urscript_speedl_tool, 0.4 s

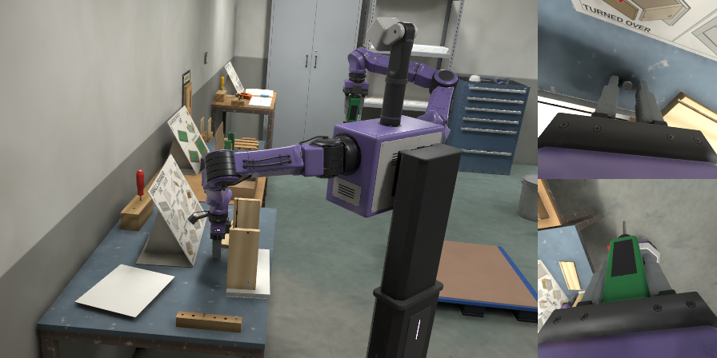R 372 415 2085, 0 100 0, 100 0 0, 46. L -123 854 1627, 0 100 0, -12 0 99, 28. Base. Camera 878, 2 33 94, 100 -7 0

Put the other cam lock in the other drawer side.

speedl(in_tool([0.000, 0.000, 0.000, 0.00, 0.00, 0.00]), a=5) # right
rq_move(157) # right
speedl(in_tool([0.000, 0.001, 0.009, 0.00, 0.00, 0.00]), a=5) # left
rq_move(179) # left
set_base([0.000, 0.000, 0.000])
